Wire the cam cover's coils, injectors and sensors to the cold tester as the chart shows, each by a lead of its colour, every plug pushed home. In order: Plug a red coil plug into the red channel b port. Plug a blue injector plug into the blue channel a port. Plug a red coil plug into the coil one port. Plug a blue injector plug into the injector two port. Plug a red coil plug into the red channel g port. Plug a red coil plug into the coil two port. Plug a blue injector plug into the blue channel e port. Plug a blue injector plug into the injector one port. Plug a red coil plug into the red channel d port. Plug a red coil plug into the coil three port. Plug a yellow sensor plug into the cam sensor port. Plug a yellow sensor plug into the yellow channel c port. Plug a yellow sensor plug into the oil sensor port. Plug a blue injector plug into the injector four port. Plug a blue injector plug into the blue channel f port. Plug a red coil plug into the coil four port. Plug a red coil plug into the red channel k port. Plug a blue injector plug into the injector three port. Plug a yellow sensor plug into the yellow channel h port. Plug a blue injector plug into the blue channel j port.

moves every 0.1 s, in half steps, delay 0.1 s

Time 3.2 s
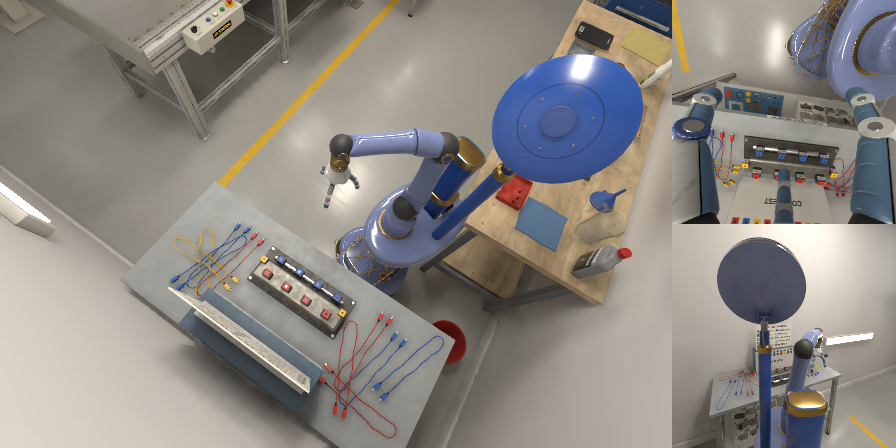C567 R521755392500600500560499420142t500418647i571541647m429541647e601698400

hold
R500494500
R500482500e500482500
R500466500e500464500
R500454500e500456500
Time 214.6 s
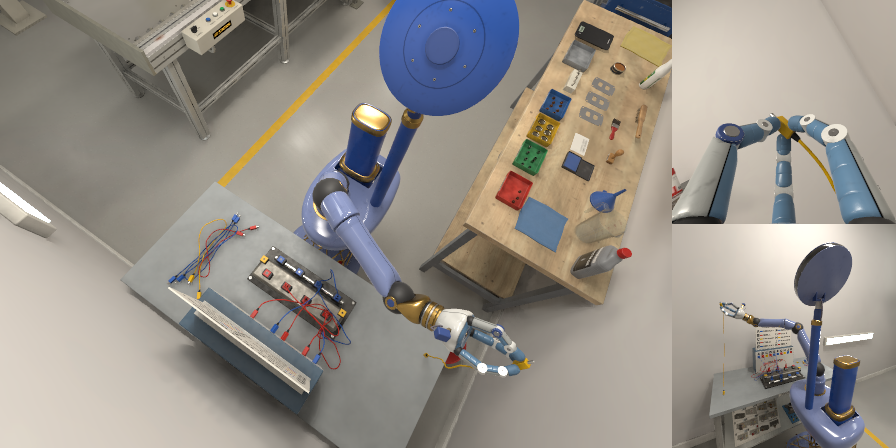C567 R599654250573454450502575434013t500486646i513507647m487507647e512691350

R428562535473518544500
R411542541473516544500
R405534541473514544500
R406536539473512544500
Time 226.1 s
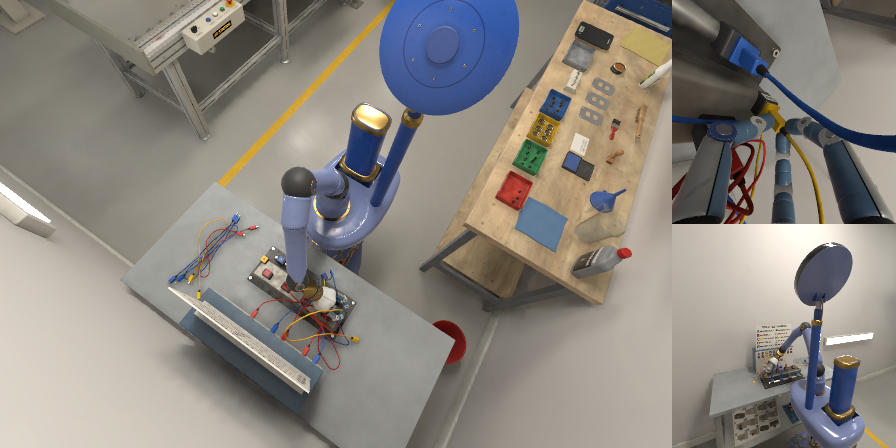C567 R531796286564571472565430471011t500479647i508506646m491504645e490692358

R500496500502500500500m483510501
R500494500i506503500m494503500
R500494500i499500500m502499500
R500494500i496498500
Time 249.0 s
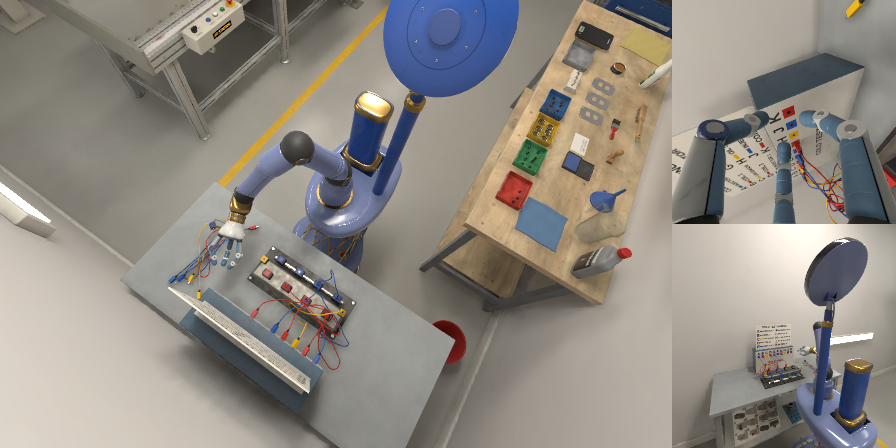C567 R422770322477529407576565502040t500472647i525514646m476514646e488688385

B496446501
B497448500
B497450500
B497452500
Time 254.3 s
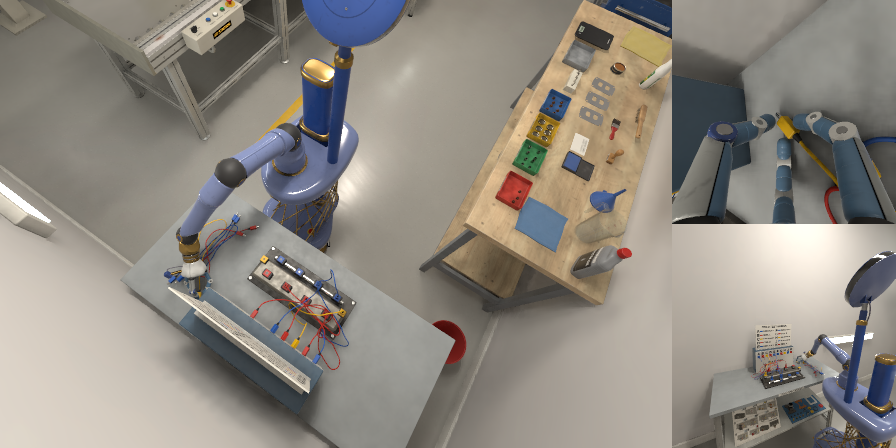C567 R391821302508567426493575566024t500480647i517510646m482510646e433724383

Rt500511495i487494493m513494494
Rt500508496i490495495m510495495
Rt500504499i493497498m507497498
Rt500491505i505505504m496505504
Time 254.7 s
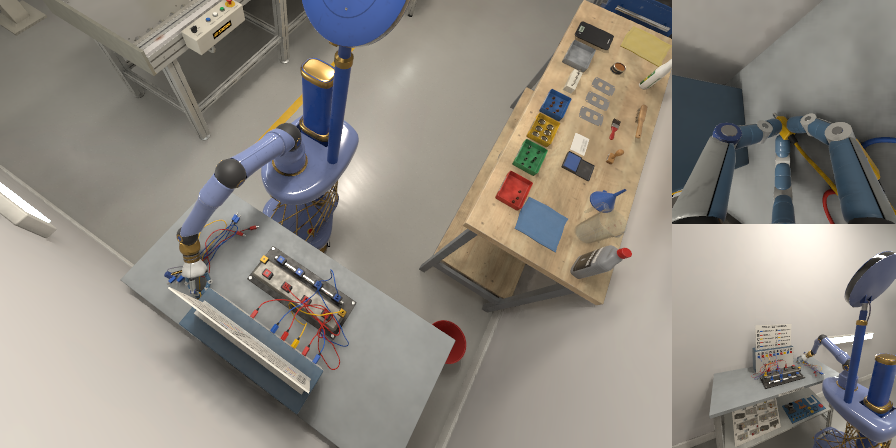C567 R391822302508567426493574566009t500490643i512505643m487505643e433724383

Rt500496505i492498500m508498500
Rt500497504i490499499m509499500
Rt500502501i489499499m509500500
Ri487499496m512500498
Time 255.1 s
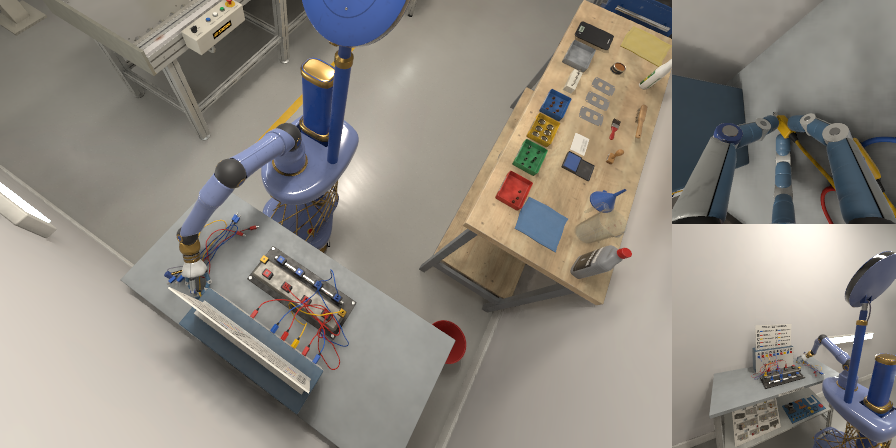C567 R391822302508567426493575566013t500485647i513506647m487506646e433724383

Rt500501499m513500497
hold
hold
Ri487498495
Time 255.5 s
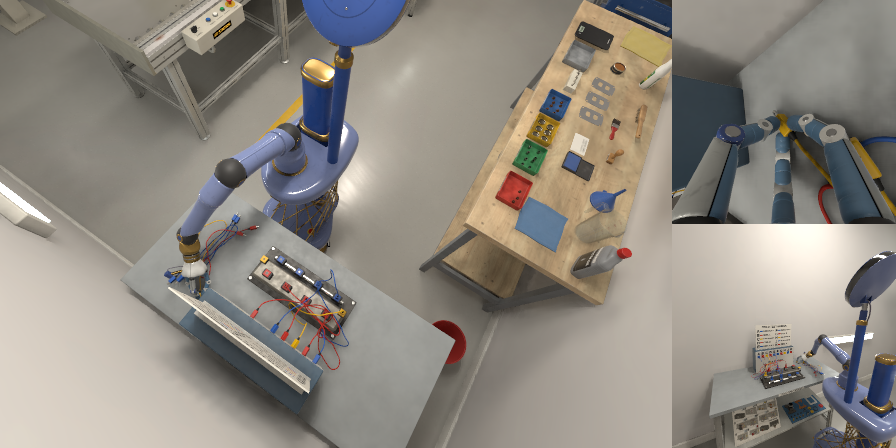C567 R391822302508567426493575566011t500486647i512506648m487505648e433724383

hold
hold
hold
hold
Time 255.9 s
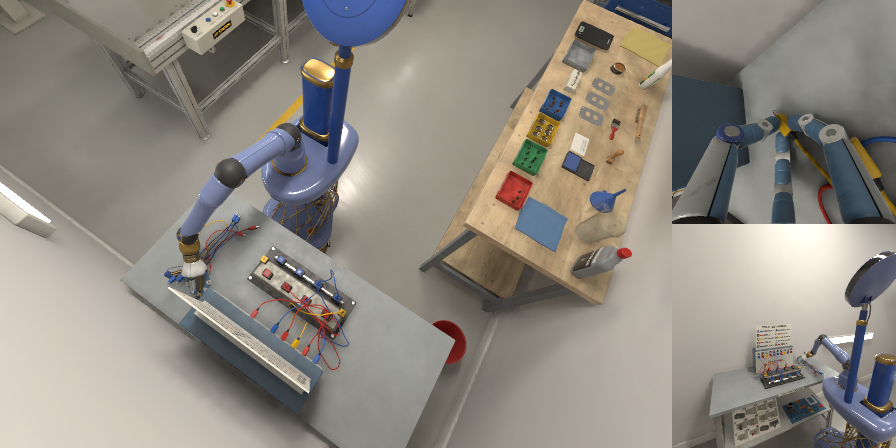C567 R391822302508567426493575566011t500486647i513506648m488505648e433724383

hold
hold
hold
hold
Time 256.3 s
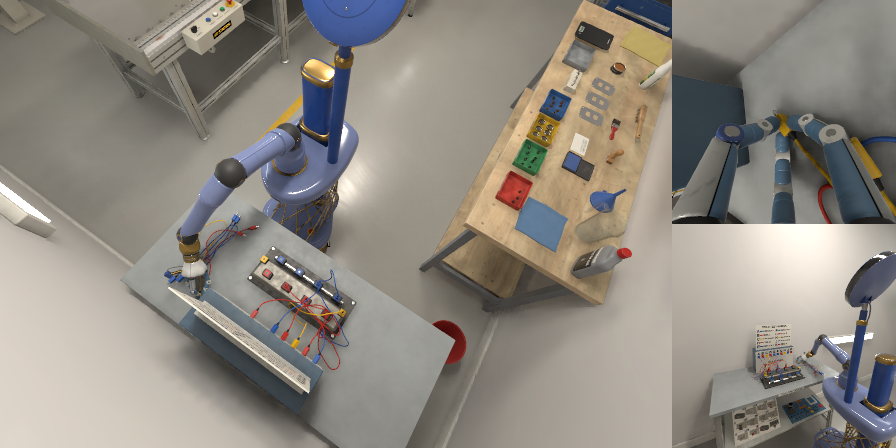C567 R391822302508567426493575566011t500486647i513506648m488505648e433724383

hold
R500476500502498502500
R502448500504498504500
R506424500510498510500
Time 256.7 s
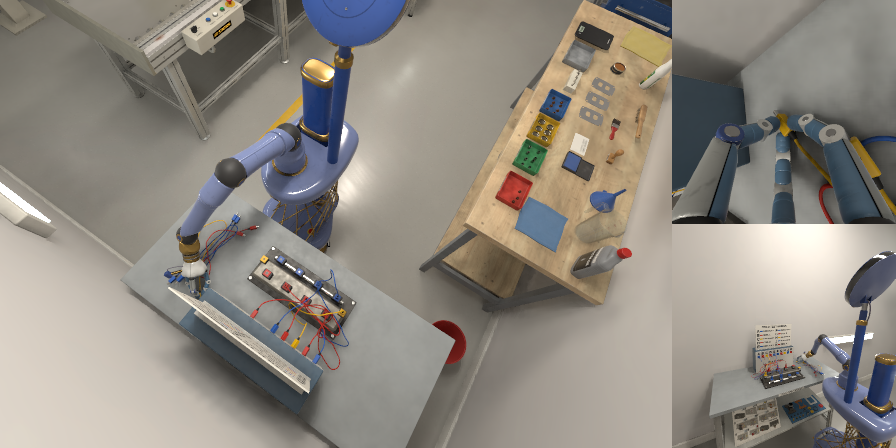C567 R391820302508567426492574567012t500486647i513506648m487506649e433723383

R514412502516496516500e562440511
R536408510522496520500
R558412521526494522500
R572420533526494524500
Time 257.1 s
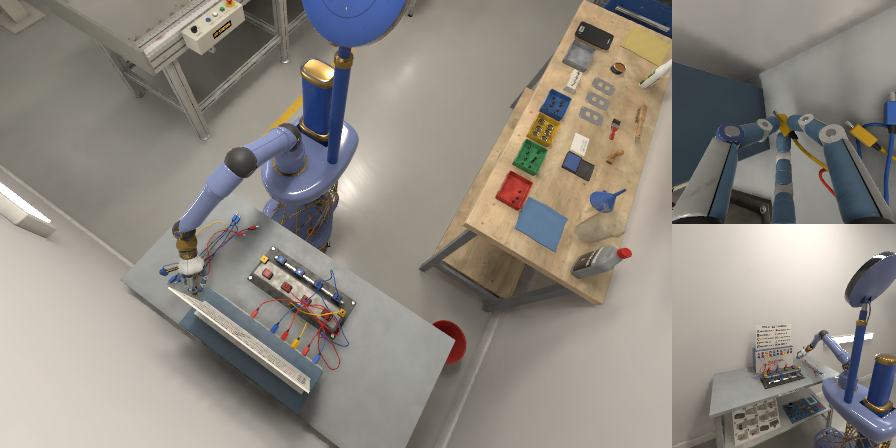C567 R395803304502575434483565574012t500486647i512506648m487507649e445710386

R578430539526494524500
R582434541528492522500
R580432539530492520500
R564420533530492520500
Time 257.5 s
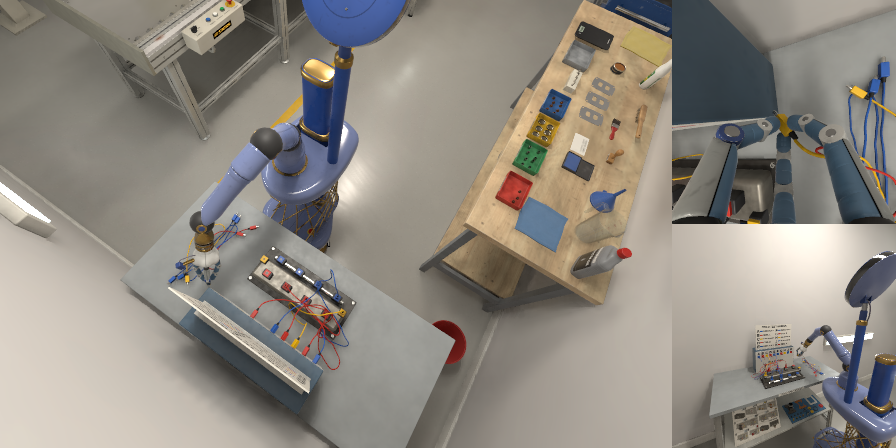C567 R411787312491585449469547583012t500486647i512506648m487507649e466696395

R540410522530492518500
R496408504532492518500
R456410487532492518500
R436416479532490516500
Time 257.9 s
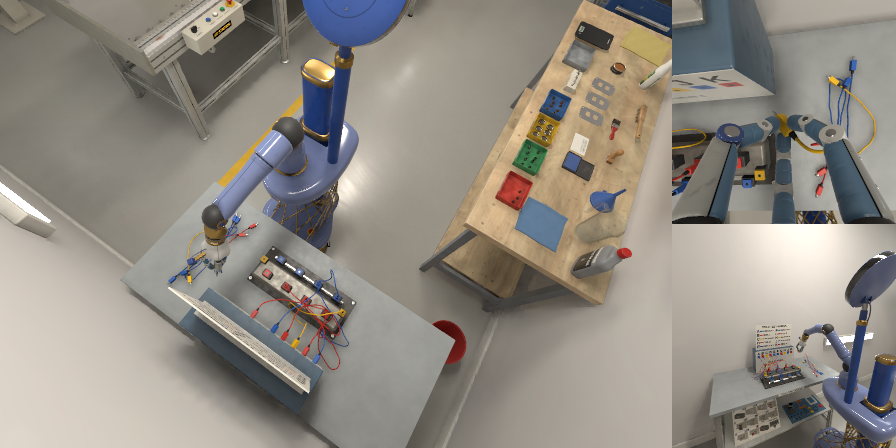C567 R418769318481592467459524588012t500486647i512506648m487507649e480693399

R438424489532490514500
R480444526532490514500
R531466558532492514500e540492510
R573484563532492514500
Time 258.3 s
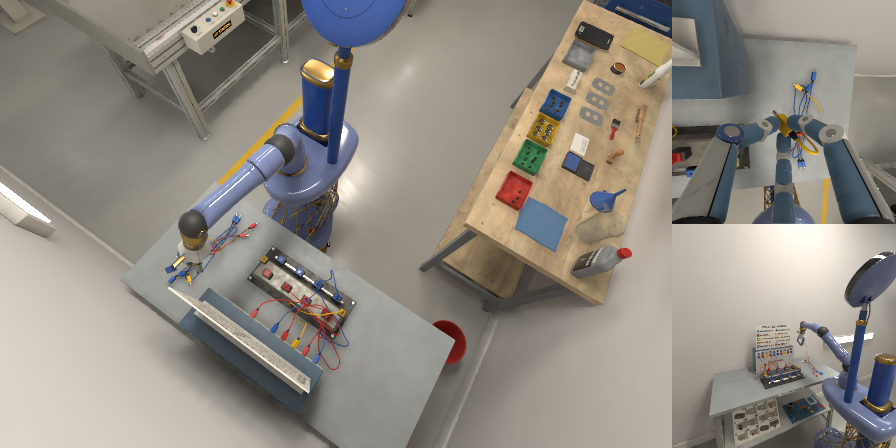C567 R407754318472595487451498587012t500486647i512506648m487507649e474699391

R593502545534490512500
R604516523536490510500
R610522507536492508500
R610536497534492508500
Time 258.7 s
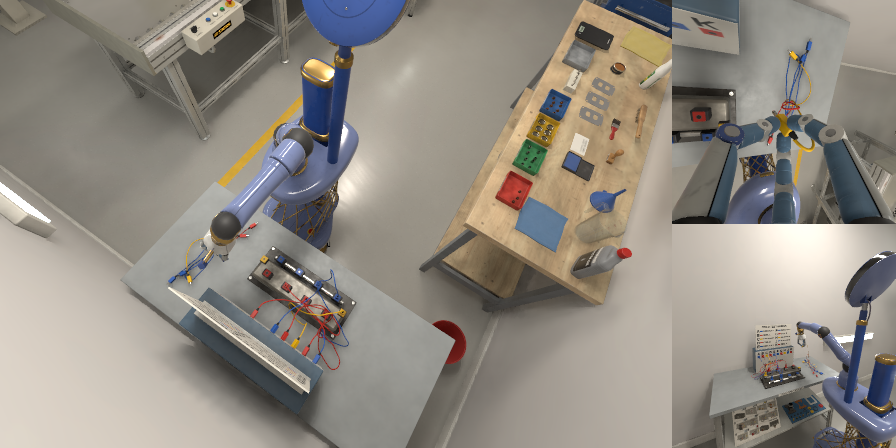C567 R425753329464593506446474580012t500486647i512506648m487507649e489698395

R600552497534492508500
R588570501536492506500
R574584505536494504500
R556594509534494502500
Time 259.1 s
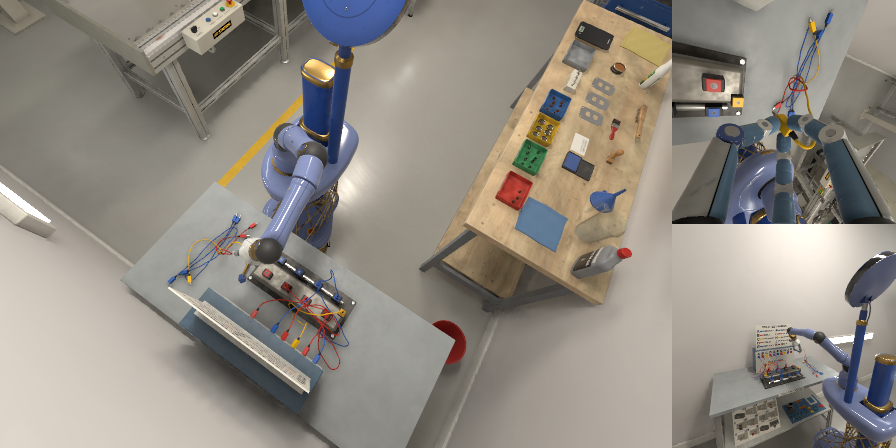C567 R447763329457586527444451567012t500486647i512506648m487507649e499708389

R540596510532494502500
R524588510526496502500
R512574508518498500500
R502556508510498498500
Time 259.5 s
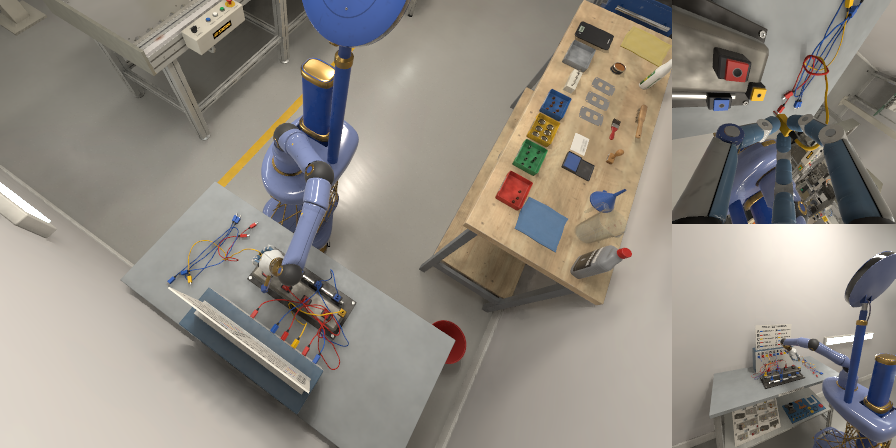C567 R456783332453577544443436551012t500486647i512506648m487507649e504722381

R498540508
R498522506500500500500
hold
hold
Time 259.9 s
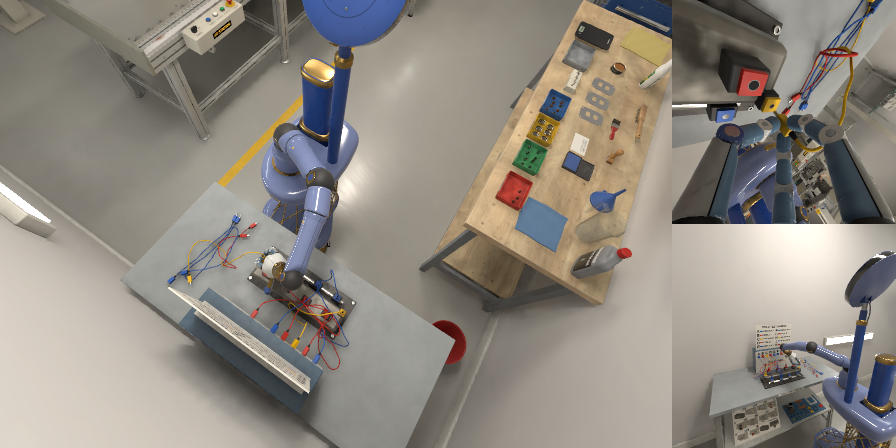C567 R456793333453575547443433548012t500486647i512506648m487507649e505726379

hold
R498502500498500500500
R496506500
R496506500498500500500
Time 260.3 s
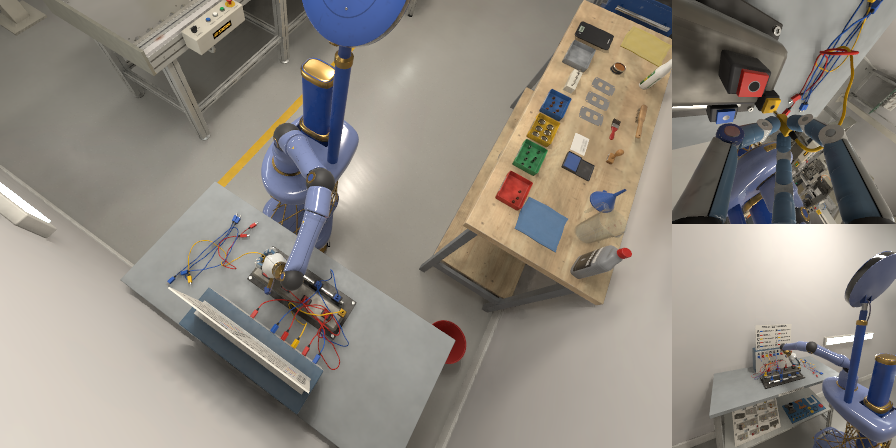C567 R456793333453575547443434548012t500486647i512506648m487507649e505726380

R498506500
hold
hold
hold
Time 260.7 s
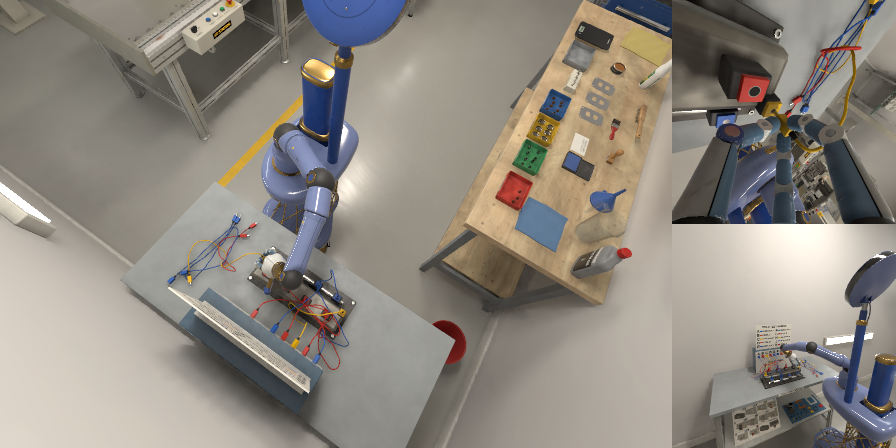C567 R456794333453575546443434549012t500486647i512506648m487507649e505726380

R500502502
R500506504
R500508502e506508500
R500510500
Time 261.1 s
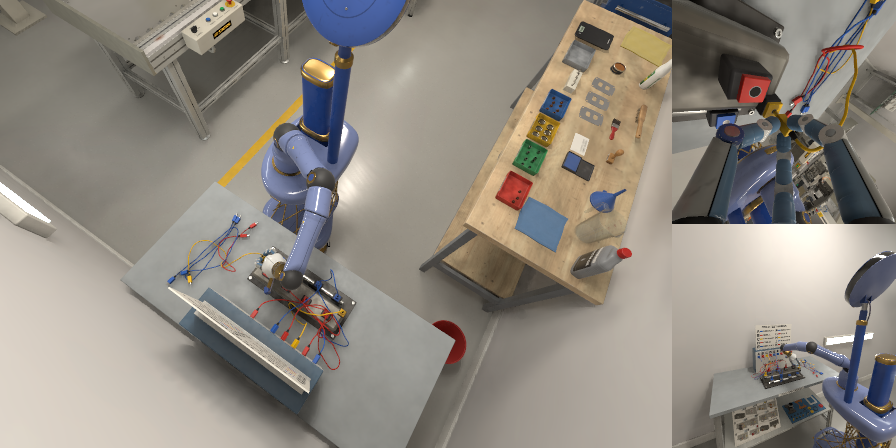C567 R456795333453575546443434549012t500486647i512506648m487507649e506726380

hold
hold
hold
hold
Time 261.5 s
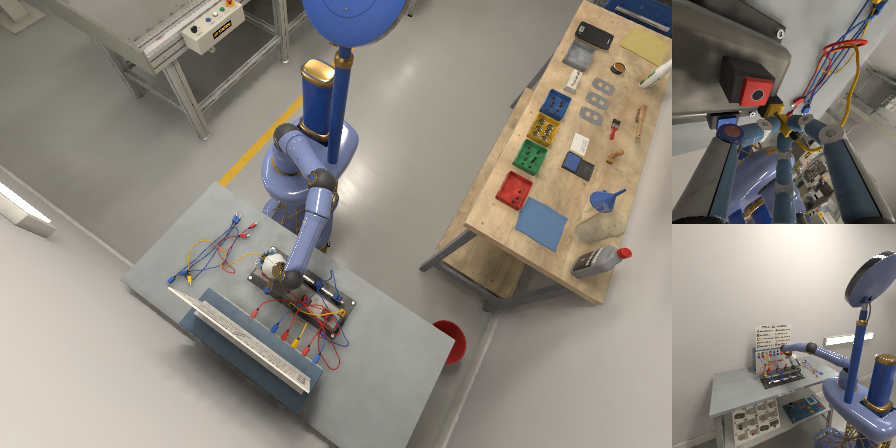C567 R456796333453575546443434549012t500486647i512506648m488508649e506728379

hold
R500504500
hold
R500506500
R500508502
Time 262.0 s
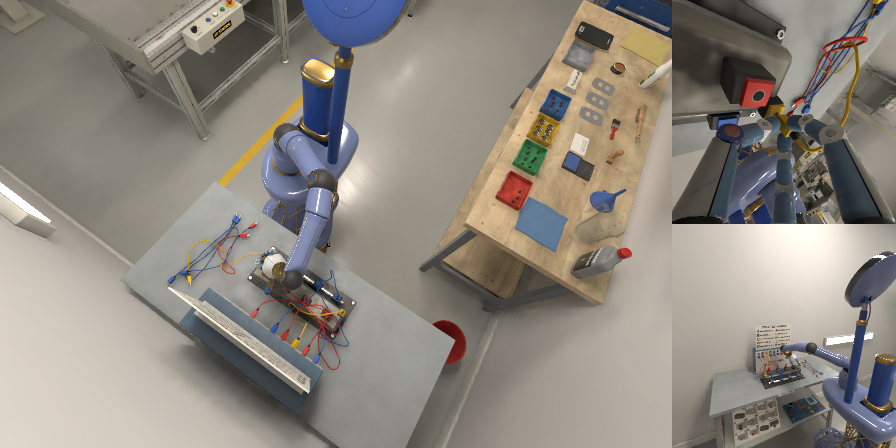C567 R456796333453575546443434549012t500486647i512506648m487508649e506728379

hold
R500506500
hold
R500506500
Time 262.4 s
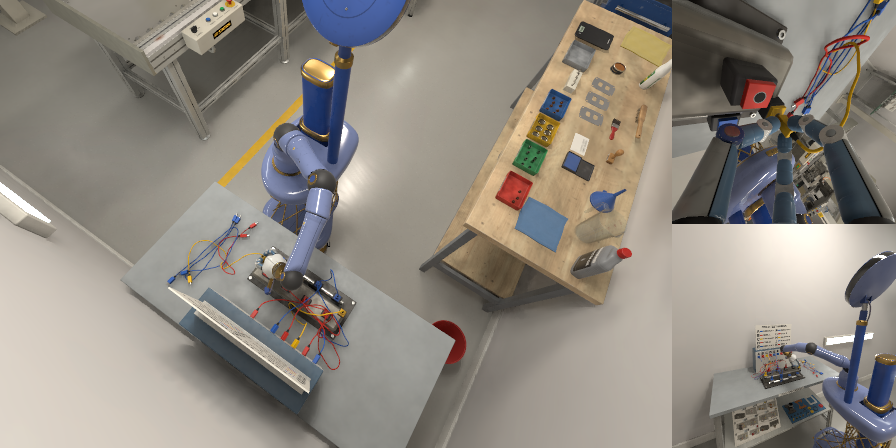C567 R456797333453575546443434549012t500486647i512507648m487508649e506728379

hold
hold
hold
hold
Ri490498496m510498496
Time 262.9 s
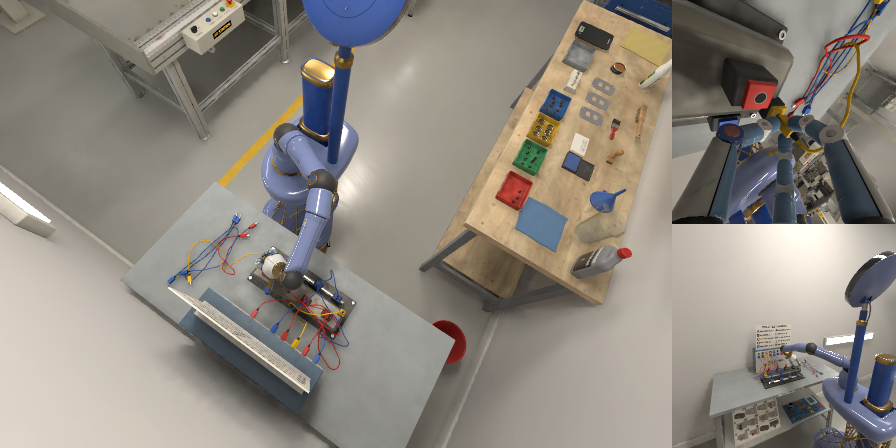C567 R456797333453575546443434549013t500486647i512507648m487509649e506728379

Ri497499499m503499499
Rt500499500i501500500m499500500
Rt500498500i501500500m499500500
Rt500497500i501501500m499501500
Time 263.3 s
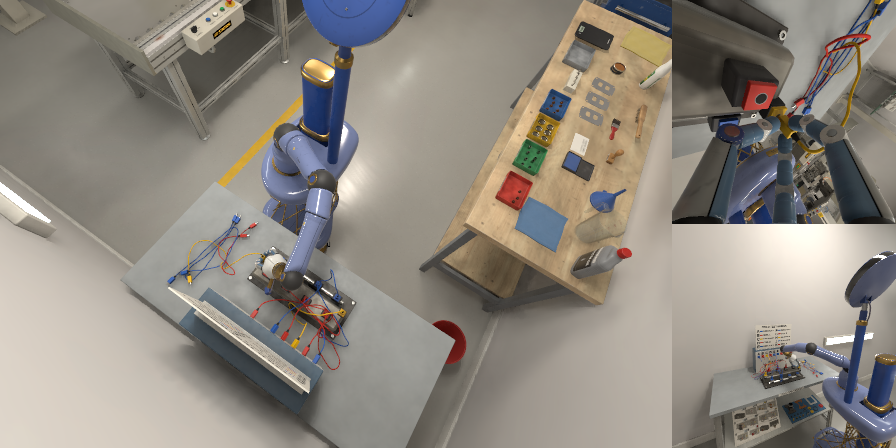C567 R456797333453575546443434549015t500486647i513507649m486509650e506728379

Rt500497500i502501499m498501499
Rt500495500i505504499m495503499
Rt500497500i504503499m497501498
Rt500499500i502502499m499500498
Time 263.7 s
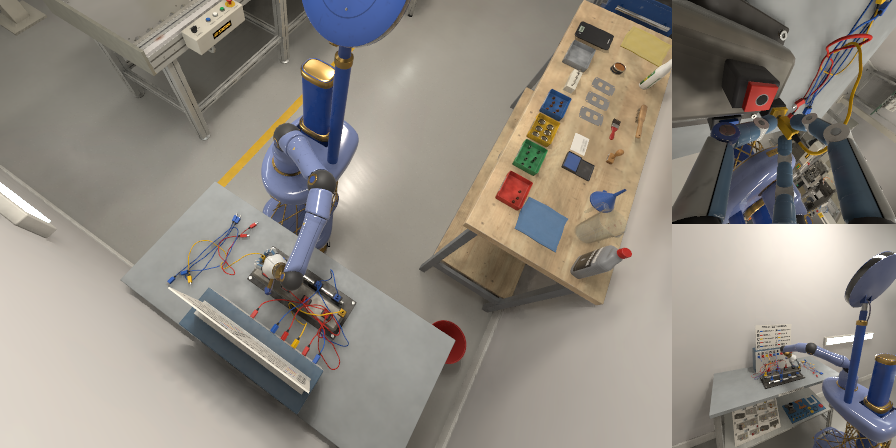C567 R456798333453575546443434549022t500481647i516509648m483511649e506728379

Ri500500499
Ri499499499m501499499
R500496500
R500490500m501499500
R500484500
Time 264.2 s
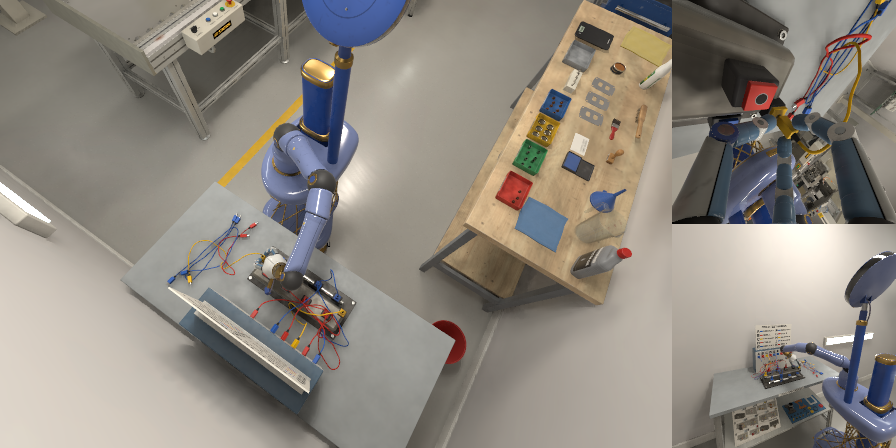C567 R456797333453575546443434549022t500481647i517510646m483510647e506728379

R500484500
R500490500
hold
hold
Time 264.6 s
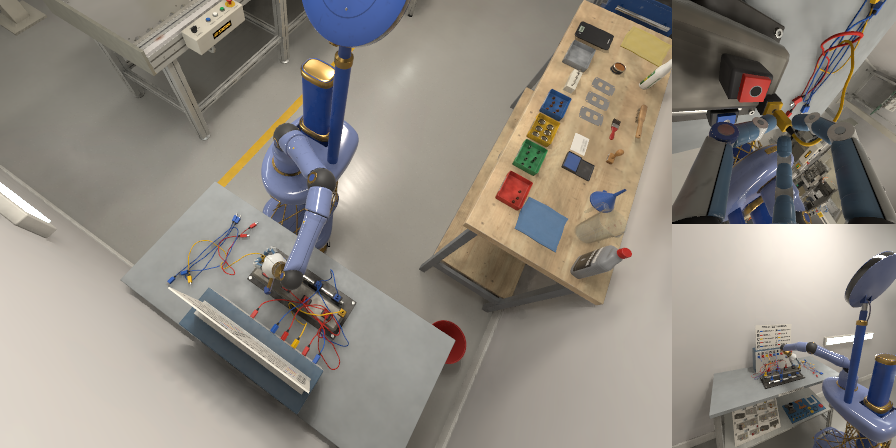C567 R456795333453575546443434549022t500481647i517509646m484510647e506727380

hold
R494496508
R490492512
R494494508
hold
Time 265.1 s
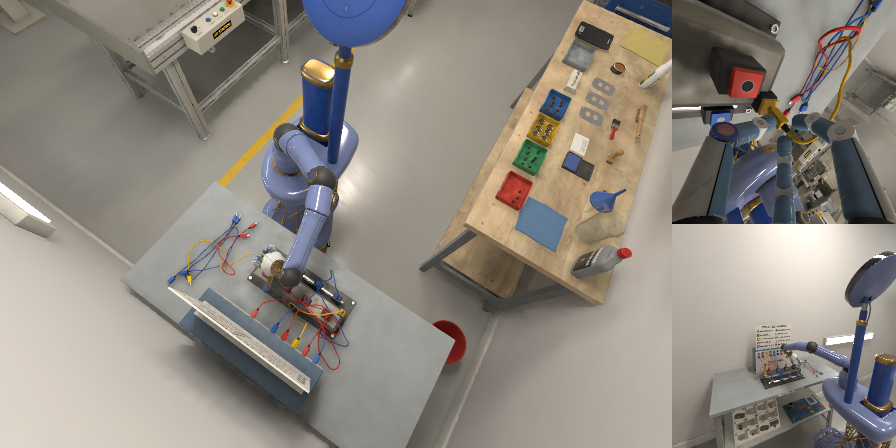C567 R455794335453575546442434549022t500481647i517509646m484510647e506725381

R500500500
hold
Rt500498500i493496500m507495500
Ri490494497m511493496
Ri489494497m512493495
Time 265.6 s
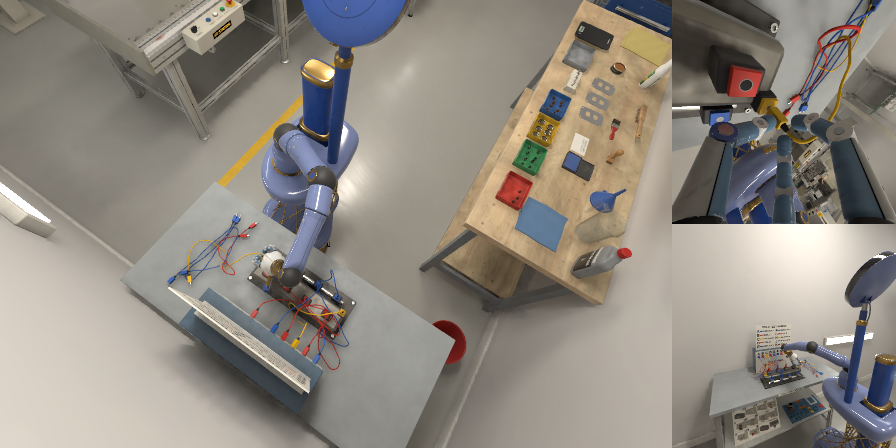C567 R455794335453575546443434549018t500480647i514508647m487508647e506725381

Ri489494495m511494495
Ri488494494m513494493
Ri487495494m514494492
Rm516495490
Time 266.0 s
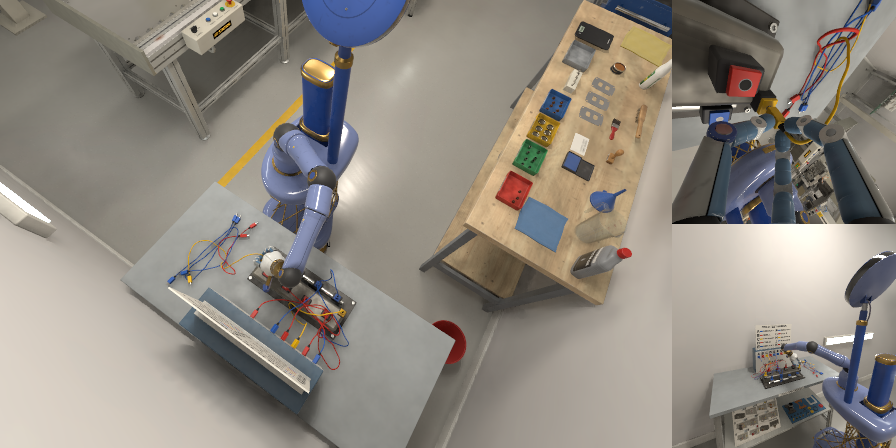C567 R455793335453575546443434549010t500479647i509503645m492502645e506725381

Rm517497490
Rm518498490
Rm518500490
hold
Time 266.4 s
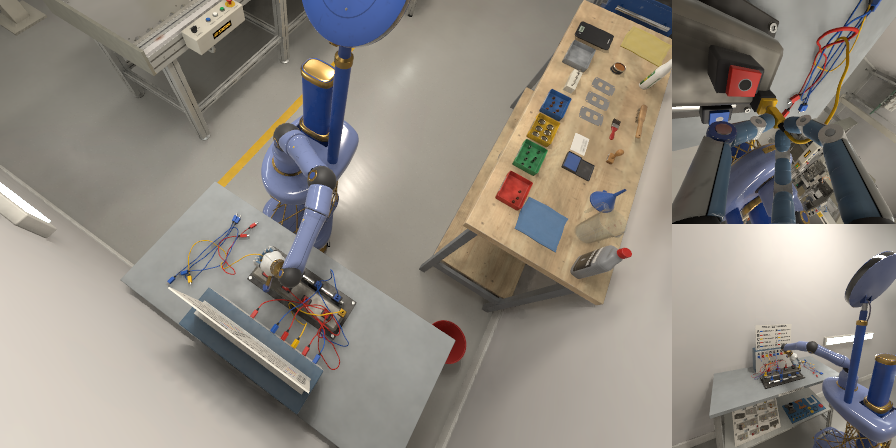C567 R455793335453575546443434549009t500479647i510503646m493502644e506725381

hold
hold
hold
R500504500
R500506500
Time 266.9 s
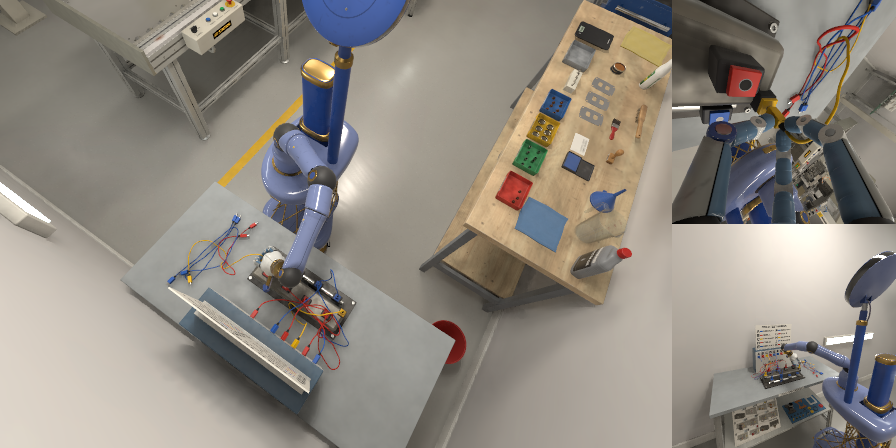C567 R455794335453575546443434549009t500479647i510503646m494503644e506725381

R500508500
R500512498
R502514498
R504516498
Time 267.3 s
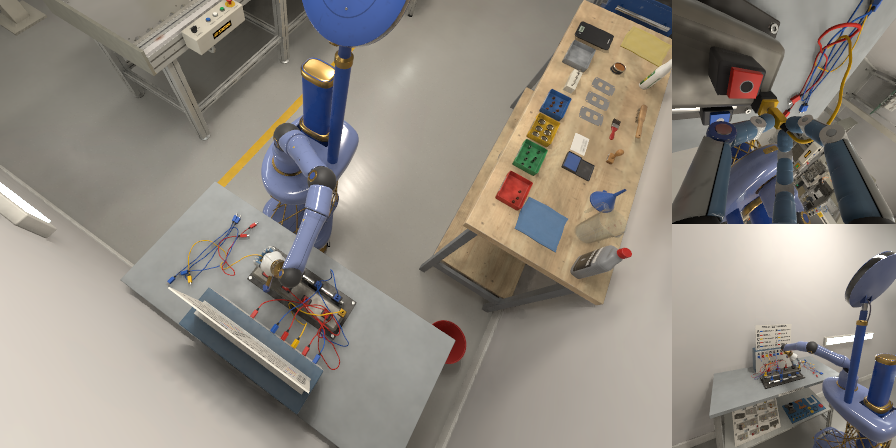C567 R455794335453575546443434549010t500479647i511506646m496505644e506726380

R502516498500500498500m506491496
R502516498m507485493
Rm506483493
R500514500m507482491
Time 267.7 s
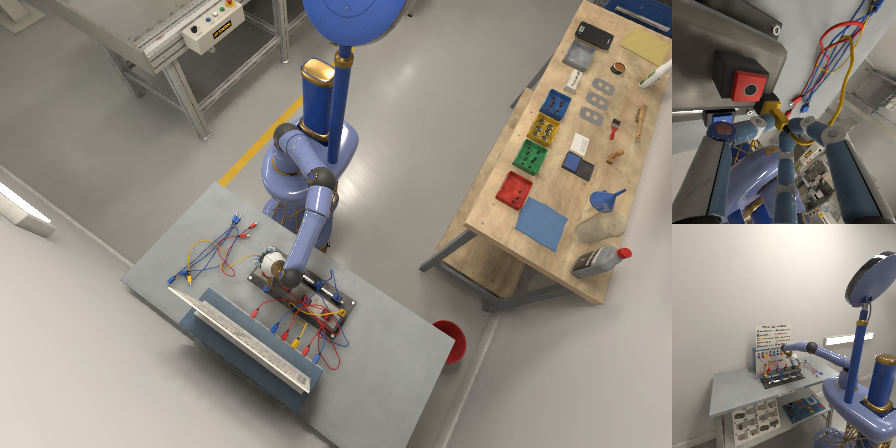C567 R455795335453575546443434549012t500479647i510508646m494506645e506727380

Rm510484489
Rm511487490
hold
hold
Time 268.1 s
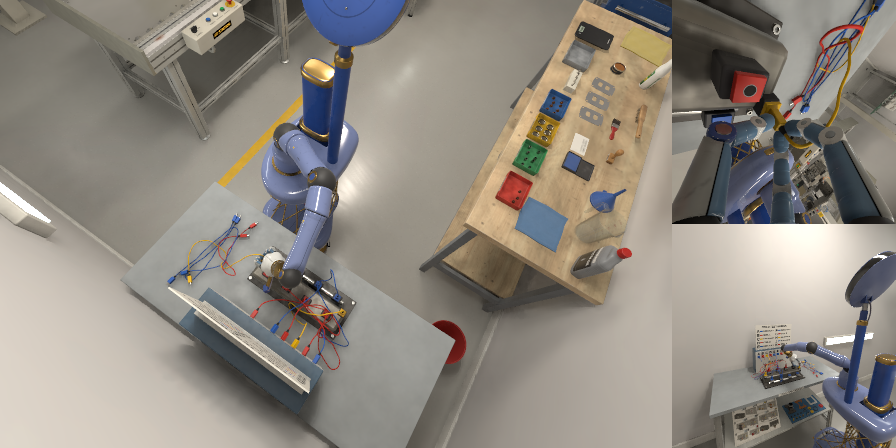C567 R455795335453575546443434549010t500479647i507506645m491501644e506727380

hold
hold
hold
hold
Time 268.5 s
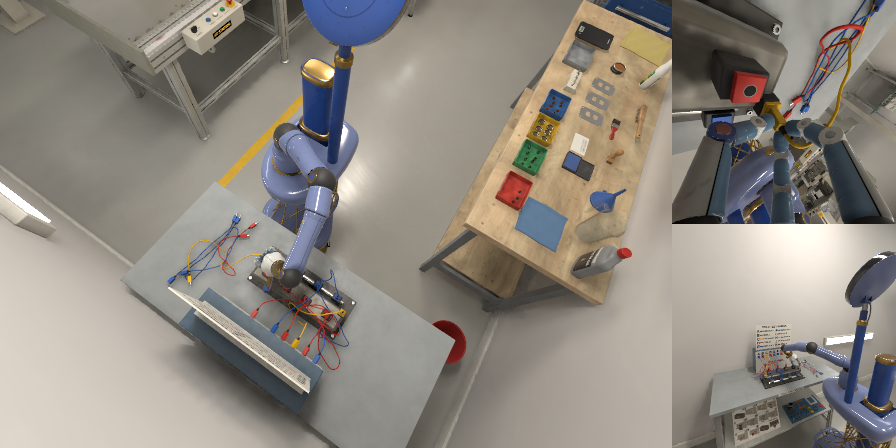C567 R455795335453575546443434549010t500479647i507506645m491501644e506727380

Rt500502500i494495496m505501498
R504508498t500498500i515506502m487512503
R502504498t500493500i523510501m480517502
R500498500i525509501m478516502
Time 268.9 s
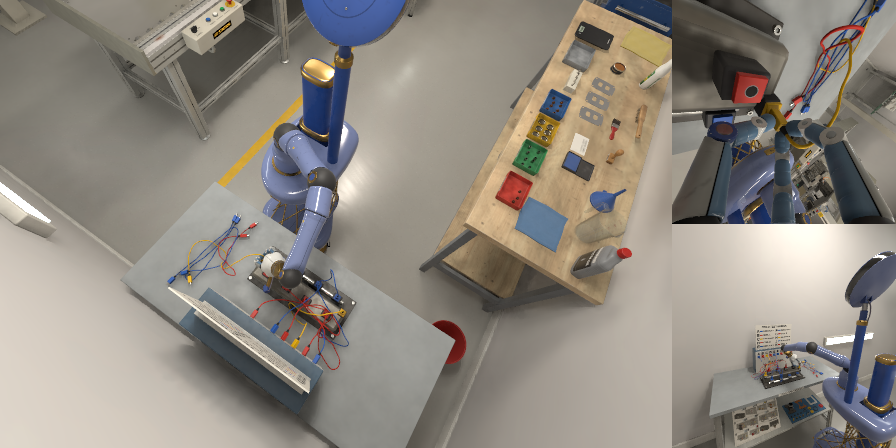C567 R455796335453575546443434549012t500480647i508508645m490504644e506727380

R500494500i514506500m490506500
R500494500t500498500i501501500m499500500
R500494498i495498500m504497500
R506486494
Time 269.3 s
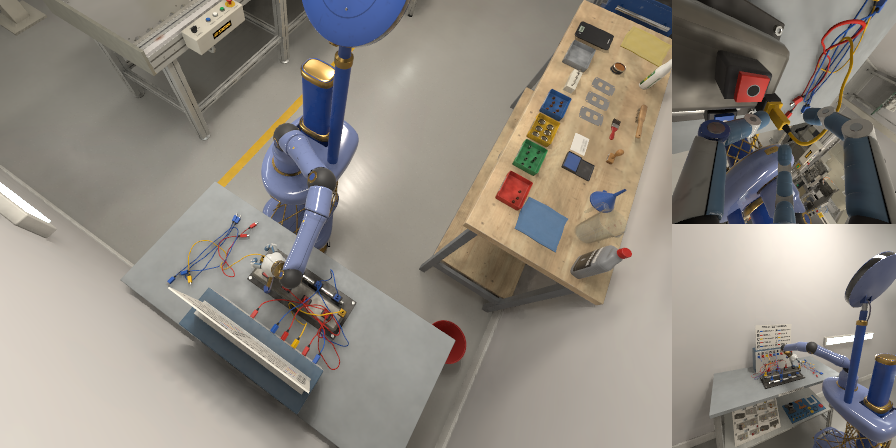C567 R455795334453575546442435549046t500473647i529516646m472517646e506726380

R512474490m502498500
R510458490502498498500
R502450494506496494500
R490454506512490486500
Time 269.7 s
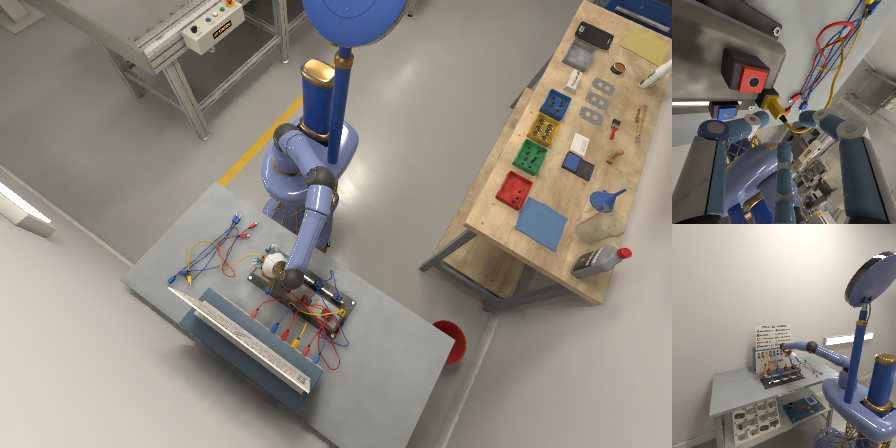C567 R457789333453575546442435548040t500472647i524514646m476514646e505725380

R476462518516484478500
R460466534522478470500
R449470543526474464500
R445476547526470462500
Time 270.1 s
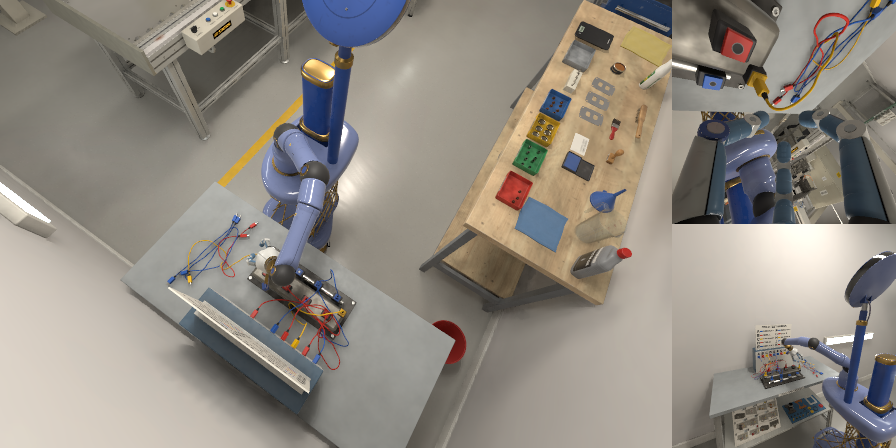C567 R452781336460577550427440533040t500472647i524514646m476514646e499718382

R443480547524470460500
R441484549522472460500
R439488551521472458500
R441492551521470458500
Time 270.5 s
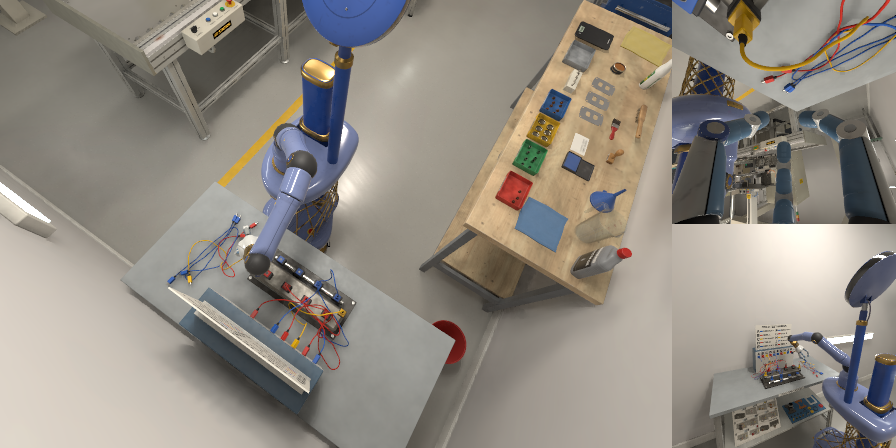C567 R440776347471577556408462505040t500472647i524514646m476514646e489709384

R441494549519470458500
R441496549517472456500e452484505
R441500551517472456500
R441506551515470456500
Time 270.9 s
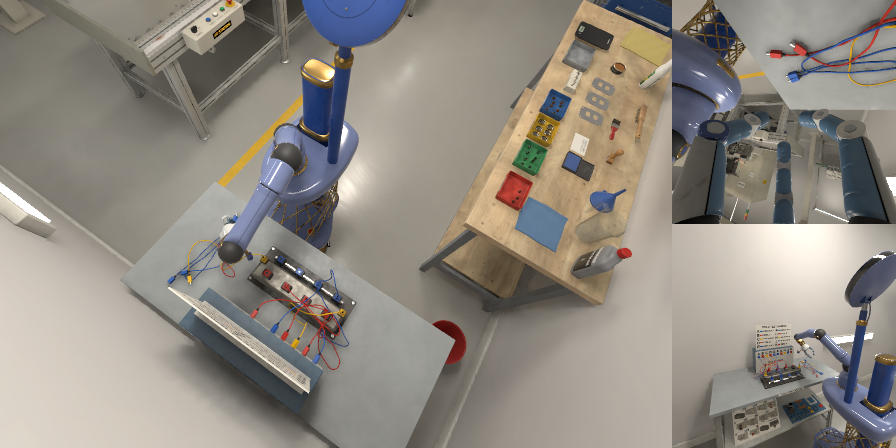C567 R428775358483577562402495480040t500472647i524514646m476514646e478704387

R443514549513470454500
R445526545511472454500
R451540541509472454500
R466556530507472452500
